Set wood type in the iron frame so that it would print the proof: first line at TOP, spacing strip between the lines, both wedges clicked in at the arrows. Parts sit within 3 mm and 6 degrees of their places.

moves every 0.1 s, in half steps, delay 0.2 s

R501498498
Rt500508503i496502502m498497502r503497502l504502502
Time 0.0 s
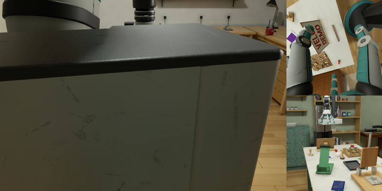C524 R502559434500600500403500477158t500410647i585472647m553573647r447573647l415472647e482447347

Rt500537510i482508507m488484507r512485507l518508507
Rt500568507i461516510m475467510r526467510l538517510
Rt500589488i451519507m468457507r533459507l548521507
Rt500575476i456517501m472462502r529463502l544519501
Rt500542479i473510499m483477499r518477499l527511499
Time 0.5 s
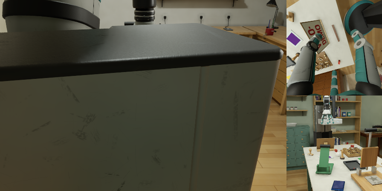C524 R502559434500600500403500477092t500463657i560483655m537551655r464552655l439484655e482447347

Ri493503500m494493499r505493499l507503499
Rt500505496i498501499m499498499r502498499l502501499
Rt500496503i494501491m495492491r502496491l506500492
Rt500487509i491500474m497495474r502494475l511499474
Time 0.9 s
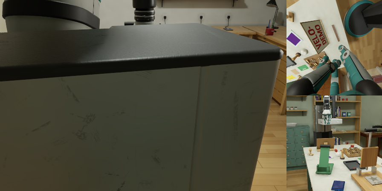C524 R502559434500600500403500477035t500521634i529495656m516523656r486524656l471497656e482447347

Rt500483511i499497459m501501459r498499459l503495459
Ri505495466m503505466r496504465l495494465
Rt500490506i509496479m502506479r497505477l490495480
Rt500494503m502503491r497504494
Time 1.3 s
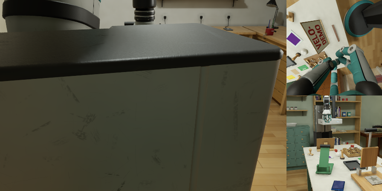C524 R502559434500600500403500477018t500510642i518495622m513516623r487517624l483496622e482447347

Rt500495502i503499497m502503496r499502496l497499497
Rt500495502i501499499m500500499r501499499
Rt500488504m497496502r503495502
Rt500488504r503495502
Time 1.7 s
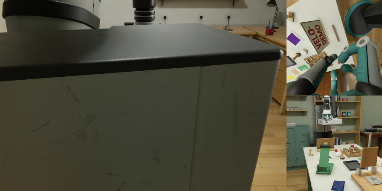C524 R502559434500600500403500477019t500501646i525492609m515521609r484522609l475492609e482447347

Rt500488503m497496502r503495502
Rt500488503m496495501r504495502
Rt500488502m496495501r504495501
Rt500488502m496495501r504495501
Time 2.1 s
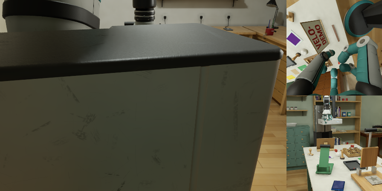C524 R502559434500600500403500477020t500487650i525492609m512516612r488516612l475492608e482447347

Rt500488501m497495501r504495501
Rt500488501m497495501r504495501
Rt500488500m496495501r504495501
Rt500488500m496495500r504495500
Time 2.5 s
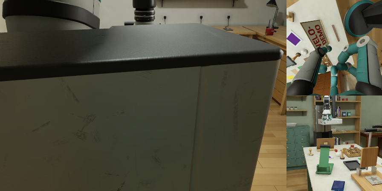C524 R502559434500600500403500477020t500471653i525492609m508510613r492510614l475492608e482447347

Rt500488499m495496500r504496500
Rt500488499m495496500r505496501
Rt500489498m495498501r504498501
Rt500489498m496499502r504499502
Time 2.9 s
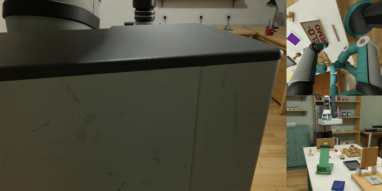C524 R502559434500600500403500477025t500456652i525492609m507505616r493505617l475492608e482447347

Rt500490497m496500503r504500502
R502498496t500495497m497501503r503500503
Rt500500498m497501503r503500503
R502498496t500504498m498501503r502500503
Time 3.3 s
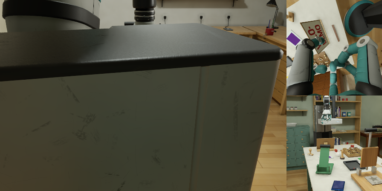C524 R502559434500600500403500477033t500442649i525492609m506504622r494505623l475492608e482447347

Rt500505498m498501503r502501503
Rt500505498m498501503r502501503
Rt500505498m499502504r501501503
Rm499502504r501501503 B500503498
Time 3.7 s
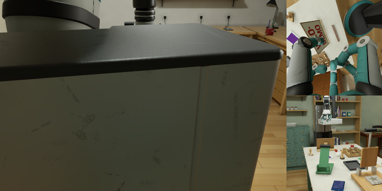C524 R502559433500600500403500477031t500446647i525492609m506505627r494506628l475492608e482447347

Rm499502504r501502504 B501509494
Rm500502504r500502504 B501515490
Rm500502504r500502504 B501520486
Rm501502504r499502504 B502526483
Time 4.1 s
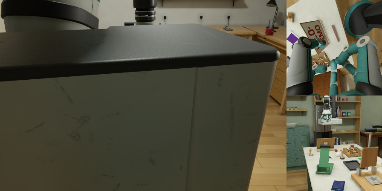C524 R502559433500600500402500478031t500450645i525492609m507508633r493509633l475492608e479447346

Rm501502504r499502504 B503531479
Rt500499501m501503504r499502504 B503536475
Rt500497501m501503504r498503504 B503541472
Rt500497501m502503504r498503504 B504546469
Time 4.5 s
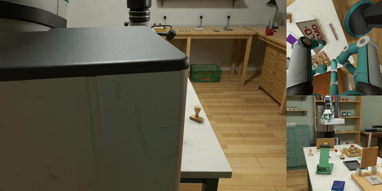C524 R497559429500600500401500484035t500451645i525492609m508511638r491511639l475492608e468447344

Rm502503504r498503504 B504550466
Rm502503503r498503503 B505554464
Rm502503503r498503503 B506558461
Rm502503503 B506561459
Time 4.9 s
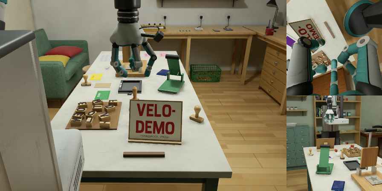C524 R488559424500600500400500494043t500448646i525492609m510515643r489515644l475492608e450447342

B506564457
Rm501501501 B506566455
B507568454
B507570453
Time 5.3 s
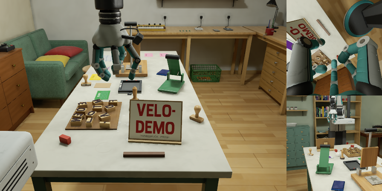C524 R476559419500600500400500507048t500447646i525492609m513518646r487517646l475492608e427447343

B507571452
B507572451
B508572451
B508572451
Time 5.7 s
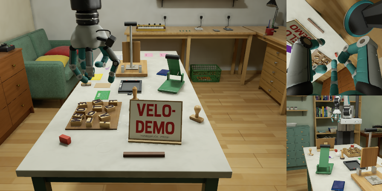C524 R461559415500600500402500521048t500447646i525492609m513518646r487517646l475492608e402447347

B507571452
B507569453
B507568454
B507566455
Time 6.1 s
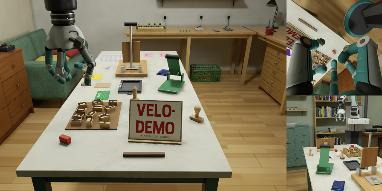C524 R445559414500600500407500536048t500447646i525492609m513518646r487517646l475492608e377447355

B506563457
B506560459
B505557461
B505554464
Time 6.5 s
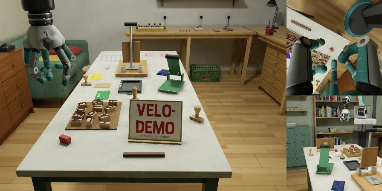C524 R432559414500600500412500548048t500447646i525492609m513518646r487517646l475492608e356447365

B504550467
B504545469
B504540472
B503535476
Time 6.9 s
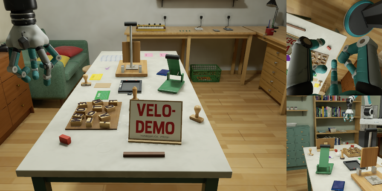C524 R420559416500600500418500558048t500447646i525492609m513518646r487517646l475492608e341447375

B502530480
B502525483
B501520487
B501514491
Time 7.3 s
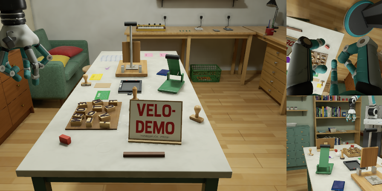C524 R414559418500600500423500563048t500447646i525492609m513518646r487517646l475492608e332447382

B500508494
B500503497
B503503497
B507508493
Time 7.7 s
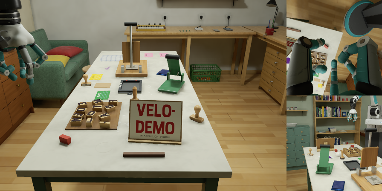C524 R411559418500600500424500565048t500447646i525492609m513518646r487517646l475492608e329447384

B510513488
B514518484
B519523479
B523528475
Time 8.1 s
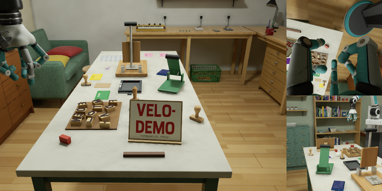C524 R412559420500600500426500567048t500447646i525492609m513518646r487517646l475492608e329447389

B526532471
B529536467
B532539463
B535542460
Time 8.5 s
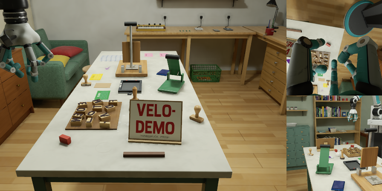C524 R414559427500600500432500573048t500447646i525492609m513518646r487517646l475492608e328447404

B538545458
B540548456
B542551453
B543552451
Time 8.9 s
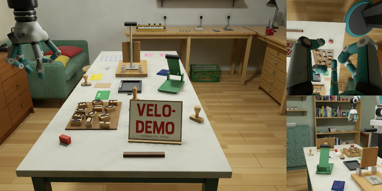C524 R417559436500600500441500581048t500447646i525492609m513518646r487517646l475492608e330447425

B545553450
B546554449
B546554449
B546554449
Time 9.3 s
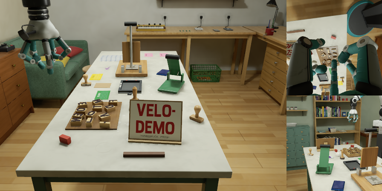C524 R423559447500600500455500589048t500447646i525492609m513518646r487517646l475492608e335447450

B546554449
B545554450
B543552451
B542550453
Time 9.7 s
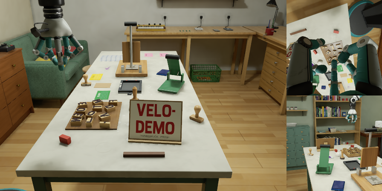C524 R431559457500600500469500595048t500447646i525492609m513518646r487517646l475492608e344447473

B540548455
B538545458
B536542460
B533539463
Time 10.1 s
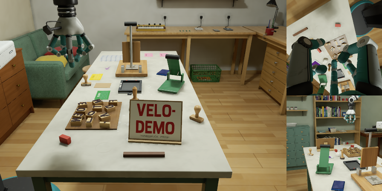C524 R439559465500600500483500599048t500447646i525492609m513518646r487517646l475492608e355447493

B529536467
B525532471
B522528475
B519523479
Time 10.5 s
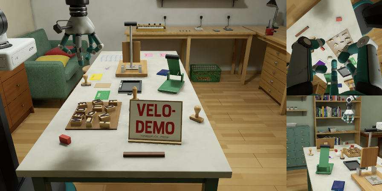C524 R447559471500600500494500600048t500447646i525492609m513518646r487517646l475492608e365447507

B515518483
B510514487
B506509492
hold
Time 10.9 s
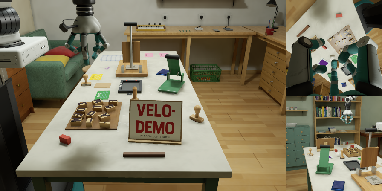C524 R451559473500600500500500600048t500447646i525492609m513518646r487517646l475492608e371447513

hold
hold
hold
hold
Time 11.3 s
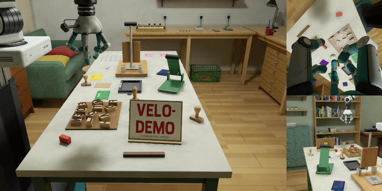C524 R451559473500600500501500600048t500447646i525492609m513518646r487517646l475492608e372447514

hold
hold
hold
R497506501500510500500
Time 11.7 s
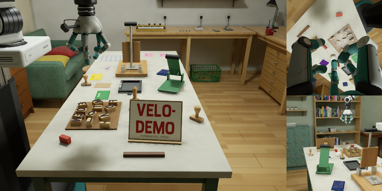C524 R451559473500600500501500600048t500447646i525492609m513518646r487517646l475492608e372447514

R497518503500524500500
R495534507500546500500
R494550508500566500500
R493562512500582500500
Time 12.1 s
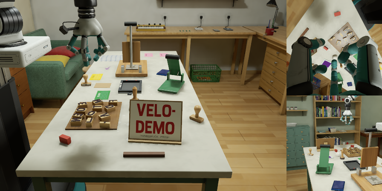C524 R451563474500600500521500598048t500447646i525492609m513518646r487517646l475492608e374448513

R491570516500592500500
R490572518499596497500
R490572518499594497500
R492564514500586500500
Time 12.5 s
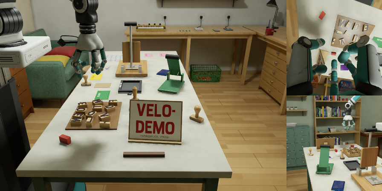C524 R450579477500600500578500563048t500447646i525492609m513518646r487517646l475492608e380450511

R494554510500576500500
R495538507501554498500
R496522505501532498500
R497508503500514500500
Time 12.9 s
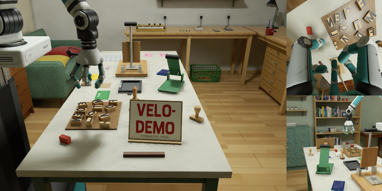C524 R449591480500600500599500512048t500447646i525492609m513518646r487517646l475492608e386453509

R497502501500504500500
R498498499
hold
R498498499
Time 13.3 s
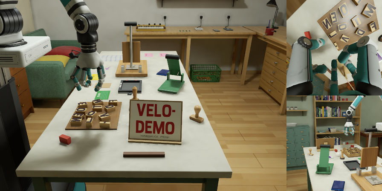C524 R448593480500600500600500506048t500447646i525492609m513518646r487517646l475492608e387454509

hold
R501504498
R507514499
R518532499
R529552497500502500500
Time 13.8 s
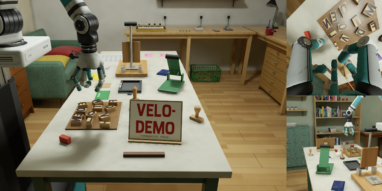C524 R449594480500600500600500506048t500447646i525492609m513518646r487517646l475492608e388455508

R541572495
R545586495
R539586495
R528576495499502497500
